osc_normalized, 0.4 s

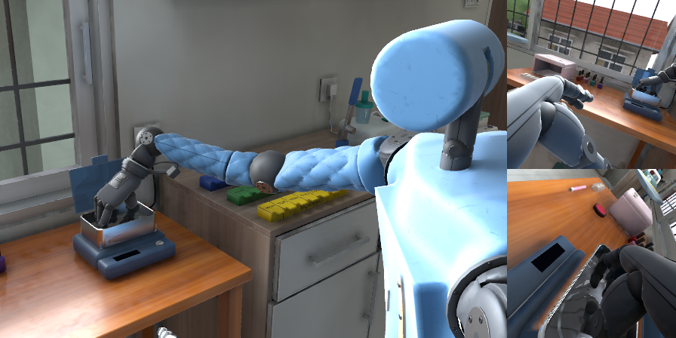R 709 -442 777, 9 -6 -99, 63 78 1, 6, tips 17 31 108, 25 64 110, 6 44 75, -13 40 66. L 449 42 841, 4 -86 -51, -96 10 -25, 96, tips 17 13 122, 29 -106 123, 6 -107 125, -18 -107 121. Camera 356 688 1381, 3 -93 -36, -100 -5 4

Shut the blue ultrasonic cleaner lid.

[0.007, -0.019, 0.355, -0.050, -0.046, -0.006, 0.89, 0.000, 0.000, 0.000, 0.000, 0.000, 0.000, 0.000, 0.000, 0.000, 0.000, 0.000, 0.000, 0.000, 0.000, 0.000, 0.000, 0.000, 0.000, -1.00, 0.000, 0.000, 0.000, 0.000, 0.000, 0.000, 0.000, 0.000, 0.000, 0.000, 0.000, 0.000]
